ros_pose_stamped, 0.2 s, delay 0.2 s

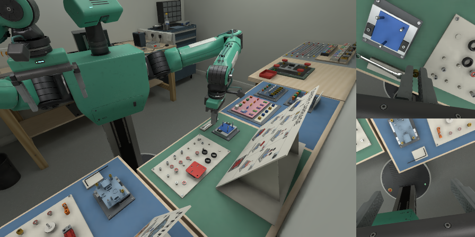R 363 -177 341, 0 0 -100, 0 -100 0, 110. L 423 330 93, 0 -1 -100, 50 -87 1, 9. Camera 891 -115 556, -71 40 -58, 52 85 -5
right_pose: {position: {x: 0.3631, y: -0.1766, z: 0.3411}, orientation: {x: 1.000, y: 0.000, z: -0.002, w: 0.000}}
right_gripper: {position: 0.1100}
left_pose: {position: {x: 0.4232, y: 0.3299, z: 0.0931}, orientation: {x: 0.966, y: 0.259, z: -0.002, w: 0.003}}
left_gripper: {position: 0.0094}

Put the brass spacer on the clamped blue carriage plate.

right_pose: {position: {x: 0.3630, y: -0.1768, z: 0.3411}, orientation: {x: 1.000, y: 0.000, z: -0.001, w: 0.000}}
left_pose: {position: {x: 0.4129, y: 0.3979, z: 0.0876}, orientation: {x: 0.966, y: 0.259, z: -0.001, w: -0.001}}
left_gripper: {position: 0.0000}
